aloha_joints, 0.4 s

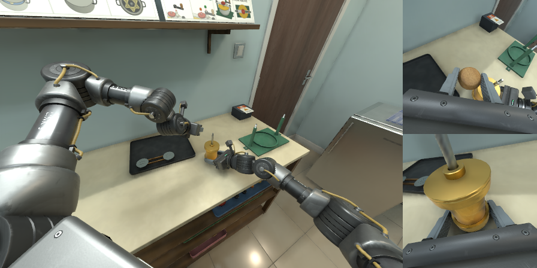R joints 60 4 -75 73 -27 -12 -120, 616 179 17, 34 82 -45, 92 -38 0, 73. L joints 114 44 -113 127 -60 -43 -18, 605 262 187, 82 -5 -58, -6 -100 0, 44. Torso joints 684. Base. Camera 130 34 554, 73 31 -61, 39 -92 0
[1.984, 0.775, -1.977, 2.210, -1.045, -0.756, -0.315, 0.40, 1.054, 0.079, -1.310, 1.268, -0.468, -0.203, -2.092, 0.67, 0.684, 0.000, 0.000, 0.000]

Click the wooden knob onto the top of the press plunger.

[2.030, 0.587, -1.945, 2.145, -1.082, -0.678, -0.222, 0.31, 1.055, 0.077, -1.309, 1.268, -0.470, -0.206, -2.090, 0.56, 0.683, 0.000, 0.000, 0.000]
